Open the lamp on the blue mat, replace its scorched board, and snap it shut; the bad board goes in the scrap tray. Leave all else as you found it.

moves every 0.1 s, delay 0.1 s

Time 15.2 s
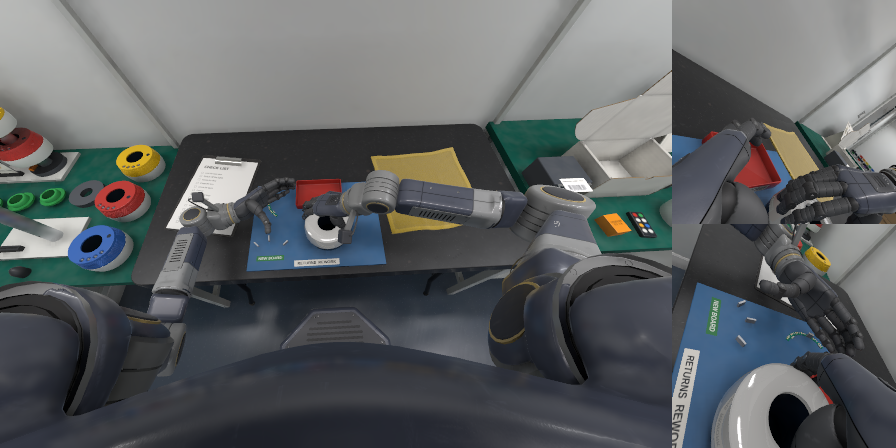C562 R498641325498600499410499543096t517481619i522617618m504618619r487615617l472607601e600587302 L469631335596504471471500404096t515536606i521371607m504369608r487369605l470377586e418622248 E497562

hold
R502501499
R502500499t497546506r502491503
R501497499500499499500
R501492499
R499482499500497499500
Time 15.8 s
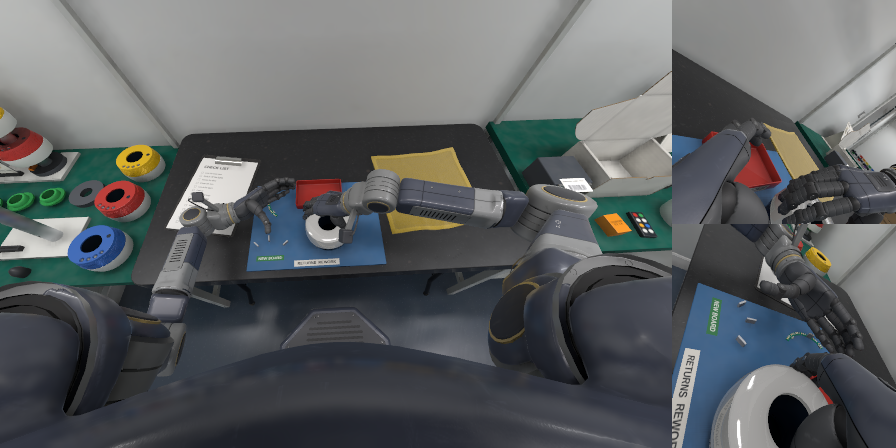C562 R499640325499600499410499543096t517480619i522615619m504616620r487614617l472607601e600587302 L469631334596503471471500404096t515536606i521371607m504369608r487369605l470377586e418622248 E497562

R498473500500494500500
R497469500500493500500
R497469500500493500500t497547506i498469506
R498475500500495500500e499483508
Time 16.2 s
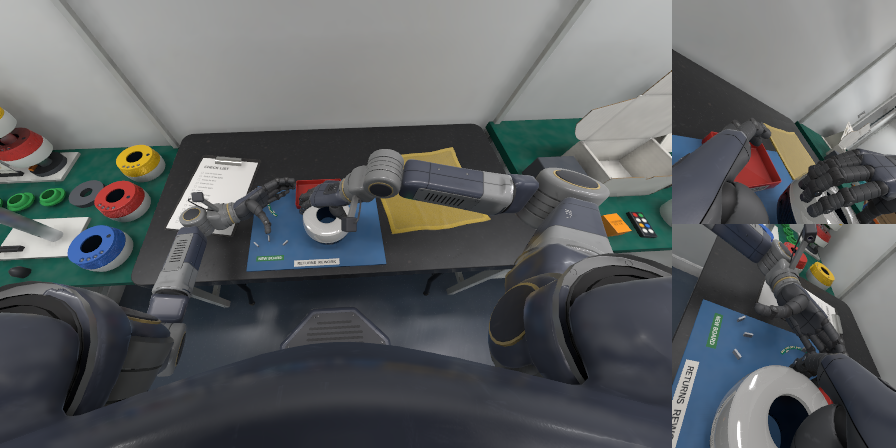C562 R498629325499600499406500535096t516479619i522615619m504616620r487614618l472607601e600581306 L469631334596504471471500404096t515536606i521371607m504369608r487369605l470377586e418622247 E497562

R499482500500497500500e499487506
R500490499500498500500
R500497499
hold
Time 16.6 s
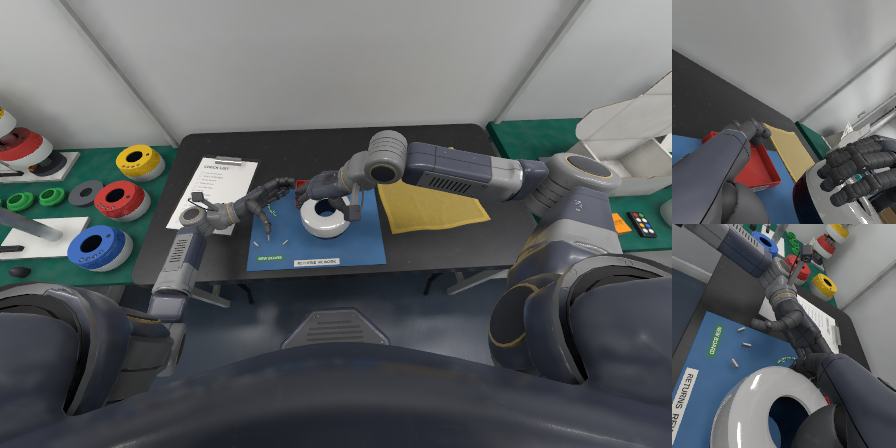C562 R497623325500600498405500531096t515478618i522613619m504615620r487613618l472607601e600575308 L469631334596503471471500404096t515536606i521371607m504369608r487369605l470377586e418622247 E497562

hold
hold
Ri498472506m501482503r502493502
R501499499
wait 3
L508501496500500499500
L518502493
